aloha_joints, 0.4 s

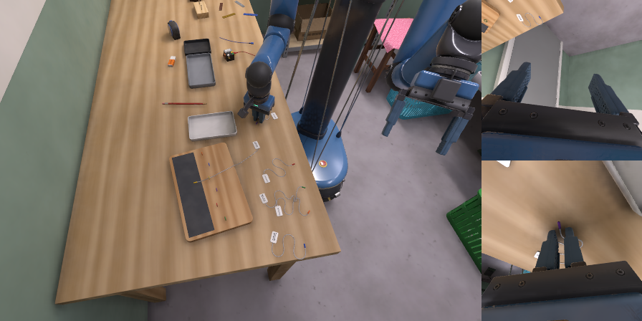R joints -12 -2 104 2 -110 -170, 379 -148 15, -16 0 -99, 3 -100 0, 14. L joints 6 14 137 1 -110 -6, 533 257 323, 66 5 -75, 0 100 6, 94. Torso joints 690. Camera 976 100 739, -47 -25 -85, -48 88 0
[0.102, 0.238, 2.400, 0.023, -1.915, -0.108, 1.00, -0.201, -0.042, 1.808, 0.031, -1.920, -2.959, 0.15, 0.690]

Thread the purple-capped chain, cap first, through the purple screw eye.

[0.102, 0.238, 2.399, 0.024, -1.915, -0.107, 1.00, -0.198, -0.037, 1.821, 0.035, -1.937, -2.934, 0.15, 0.690]
